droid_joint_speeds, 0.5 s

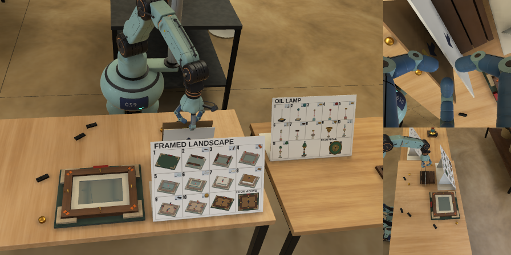R joints -22 25 82 -4 66 83, 500 198 187, 0 -1 -100, 50 -87 1, 25, tips 0 -21 133, 18 10 133, -18 10 133. Torso joints 266. Base. Camera 1634 -71 1221, -72 18 -67, 17 98 8

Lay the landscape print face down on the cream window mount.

[0.00, 0.03, 0.05, 0.00, -0.08, 0.01, 0.82, 0.000, 0.000, 0.000, 0.000, 0.000, 0.000, 0.000, 0.000, 0.000, 0.000, 0.000, 0.000, 0.000]
